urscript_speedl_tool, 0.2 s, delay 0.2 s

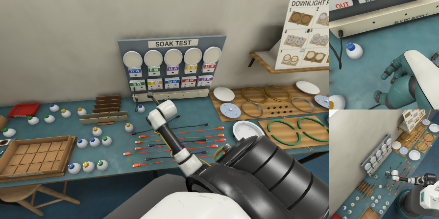R -79 633 472, -62 78 -2, 40 34 85, 14, tips 15 26 125, 15 67 125, 7 43 74, -10 40 66, -21 39 60. Base. Head -36 50. Camera 717, 0 77 64, 100 0 0

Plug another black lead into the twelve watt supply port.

speedl(in_tool([0.029, -0.018, 0.008, 0.01, -0.08, -0.69]), a=5)
rq_move(219)
set_thumb([0.000, 0.000, 0.000])
set_index([0.000, 0.000, 0.000])
set_middle([0.000, 0.000, 0.000])
set_ring([0.000, 0.000, 0.000])
set_little([0.000, 0.000, 0.000])
set_base([0.000, 0.000, 0.00])
set_head([0.00, 0.00])
